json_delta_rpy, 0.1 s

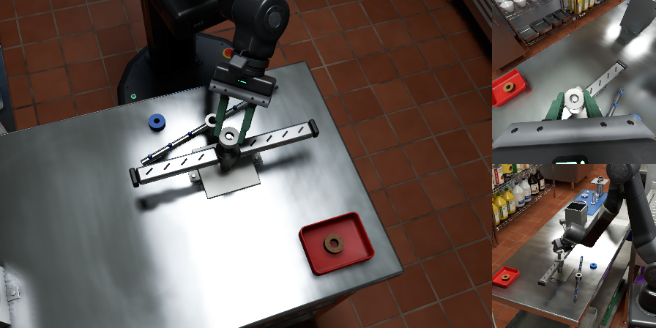R 531 -205 155, 45 -51 -73, -75 -66 1, 36. Camera 894 -469 985, -32 28 -90, 52 85 8

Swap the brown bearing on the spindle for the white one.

{"arm": {"position": {"x": -0.7, "y": 0.9, "z": -7.4}, "rotation": {"roll": 0.4, "pitch": -0.1, "yaw": 0.0}, "grip": 0.24}}
